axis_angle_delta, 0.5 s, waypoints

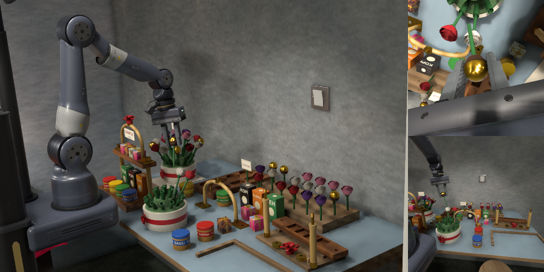R 425 -26 1080, 7 -12 -99, -55 82 -14, 30. Base. Camera -514 -1550 1557, 56 79 -25, 81 -59 -7

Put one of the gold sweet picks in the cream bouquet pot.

position: -3.8 2.1 -6.5; rotation: -0.28 0.59 0.75 6.4; gripper: 2.6
base: 0.0 0.0 0.0
